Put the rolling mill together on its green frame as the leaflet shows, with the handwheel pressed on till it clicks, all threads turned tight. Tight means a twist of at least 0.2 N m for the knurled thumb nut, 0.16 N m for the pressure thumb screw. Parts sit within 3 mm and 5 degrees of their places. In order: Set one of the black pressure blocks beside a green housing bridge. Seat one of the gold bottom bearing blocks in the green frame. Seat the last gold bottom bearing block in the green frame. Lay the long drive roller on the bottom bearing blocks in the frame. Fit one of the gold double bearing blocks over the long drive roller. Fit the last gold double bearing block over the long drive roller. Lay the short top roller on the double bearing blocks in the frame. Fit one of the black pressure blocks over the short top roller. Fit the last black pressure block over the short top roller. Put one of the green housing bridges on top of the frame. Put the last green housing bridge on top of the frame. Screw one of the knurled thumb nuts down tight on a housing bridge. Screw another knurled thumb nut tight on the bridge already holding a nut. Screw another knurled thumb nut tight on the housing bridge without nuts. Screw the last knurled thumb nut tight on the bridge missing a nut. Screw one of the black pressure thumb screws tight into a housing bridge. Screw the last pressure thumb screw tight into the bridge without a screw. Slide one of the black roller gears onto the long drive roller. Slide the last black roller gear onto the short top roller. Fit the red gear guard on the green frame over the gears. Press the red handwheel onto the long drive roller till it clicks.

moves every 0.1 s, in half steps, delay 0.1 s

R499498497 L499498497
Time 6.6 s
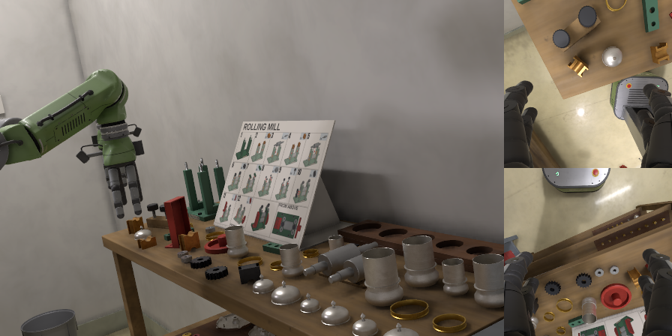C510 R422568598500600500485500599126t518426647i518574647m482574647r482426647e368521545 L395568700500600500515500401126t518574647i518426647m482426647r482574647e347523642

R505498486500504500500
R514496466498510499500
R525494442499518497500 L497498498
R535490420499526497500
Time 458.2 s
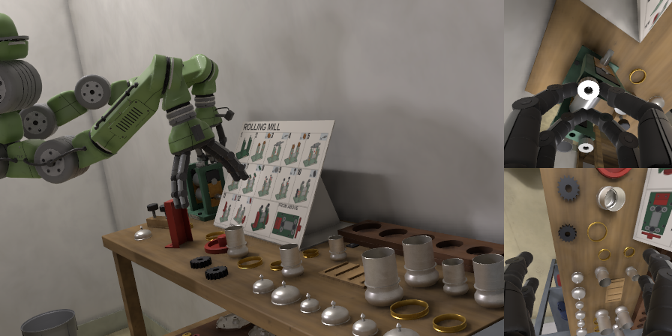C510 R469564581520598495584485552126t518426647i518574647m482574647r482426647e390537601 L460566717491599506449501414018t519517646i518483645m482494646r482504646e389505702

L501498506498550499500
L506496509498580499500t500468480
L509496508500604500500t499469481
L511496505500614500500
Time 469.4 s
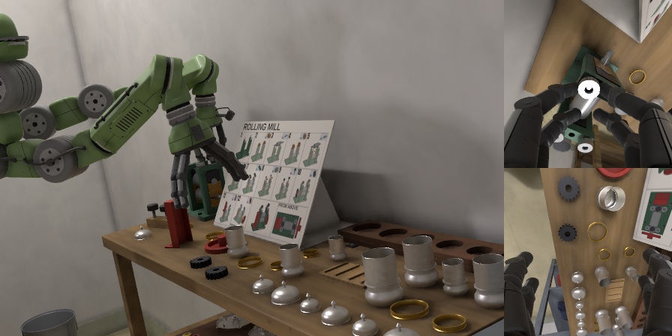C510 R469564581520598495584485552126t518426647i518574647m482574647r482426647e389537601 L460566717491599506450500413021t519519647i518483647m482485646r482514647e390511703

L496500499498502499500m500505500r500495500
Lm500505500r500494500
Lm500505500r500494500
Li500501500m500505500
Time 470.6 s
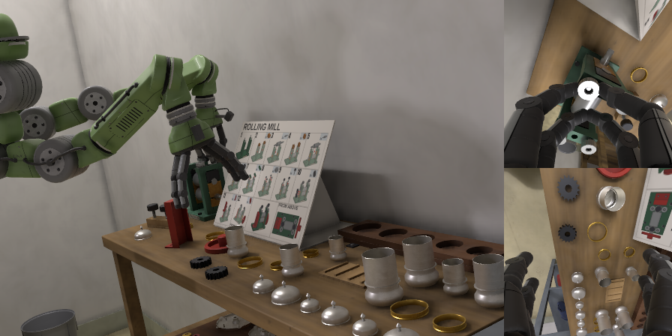C510 R469564581520598495584485552126t518426647i518574647m482574647r482426647e389537601 L460567717492599506443500418016t519516645i518484646m482495645r482504646e389513703

L507496507500596500500
Re503498499 L508496506500604500500e501534498
L509496504500604500500e500532500
Re504502501 L510496500498604499500e502530501
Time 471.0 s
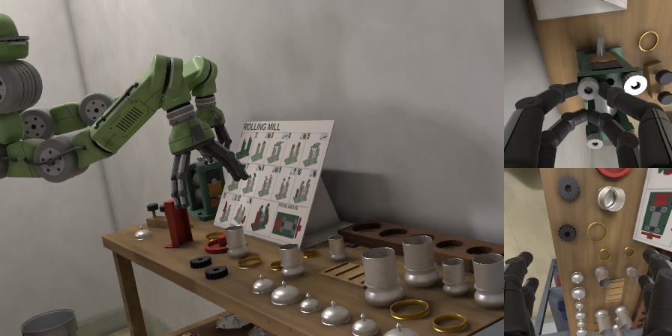C510 R469564581520598495584486552126t518426647i518574647m482574647r482426647e389537601 L463567719497599510405500470016t519516645i518484646m482495645r482504646e389518702

L509496497498606499500
L508496496500606500500
L507496493500606500500
L507496490500606500500
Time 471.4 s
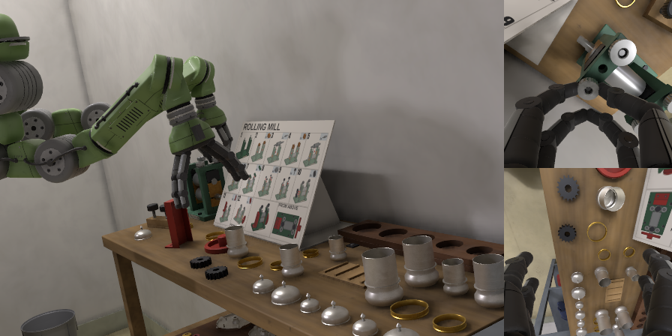C510 R470564581520598495584486552126t518426647i518574647m482574647r482426647e389537601 L466567719505599509411500546016t519516645i518484646m482495645r482504646e389525702

L502496489500606500500
L501496488500606500500
L499496487499604502500
L495496487499604502500
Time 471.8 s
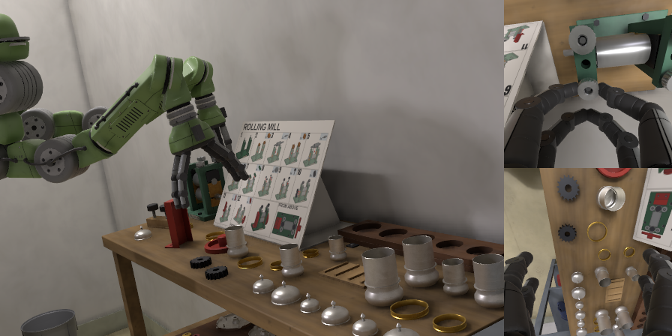C510 R470564581520598495584486552126t518426647i518574647m482574647r482426647e389537601 L468567716510599503470500595016t519516645i518484646m482495645r482504646e388527703

L492496487500606500500
L489496488500606500500
L487496491500604500500
L484496492500604500500
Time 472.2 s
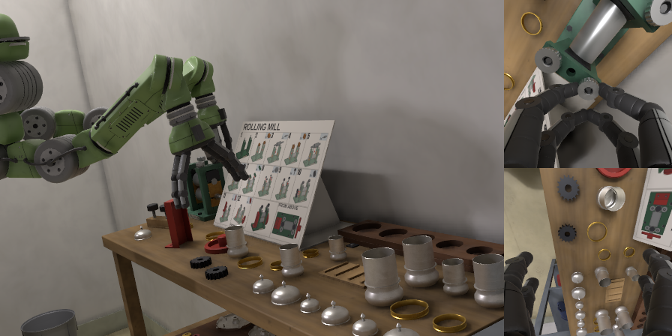C510 R469564581520598495584486552126t518426647i518574647m482574647r482426647e389537601 L468567713509599495546500589016t519516645i518484646m482495645r482504646e389528704

L483496493500602500500t500475487i500538477m500535475r500465474
L485496497500586500500t500491497i500514495m500513494r500486494
L486494500502564501500t500501500i500500501m500500501r500500501
L490494500502536501500t500501500i500499500m500499500r500501500
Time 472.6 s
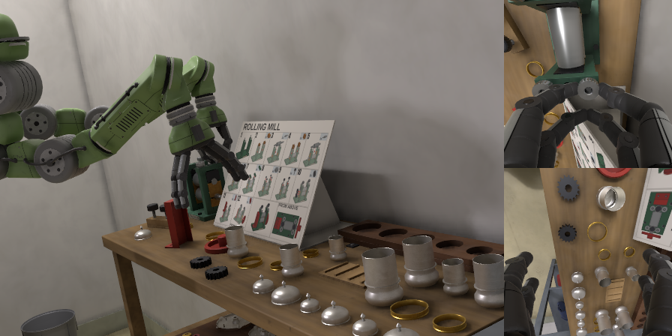C510 R469564581520598495584485552126t518426647i518574647m482574647r482426647e389537601 L466567710504599490593500536017t519517645i518484646m482494646r482504646e390527705

L493496503500514500500t500501499i500499499m500499499r500501499
L496496502t500501500i500499499m500499499r500501499
L496494502500494500500t500505500i500495499m500494499r500506499
L499494502500474500500t500509501i500492500m500486500r500514500
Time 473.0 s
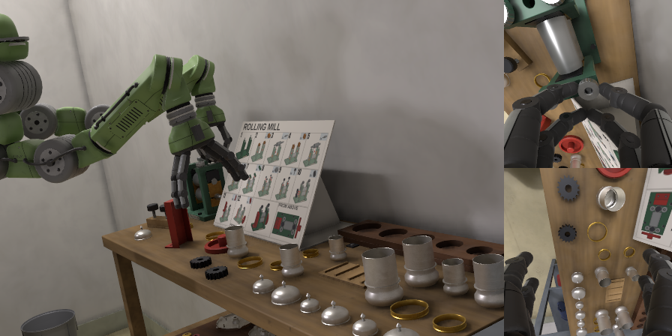C510 R469564581520598495584485552126t518426647i518574647m482574647r482426647e389537601 L465566711502599490598500520022t519519645i518481646m482492646r482507646e390526705

Re503498499 L502496501500450500500t500507501m500486501r500516501e503504499
L507498505500424500500t500502501i500498501r500512501
L507498507500404500500t500498500
L505500511500396500500t500497500m500498500r500503500
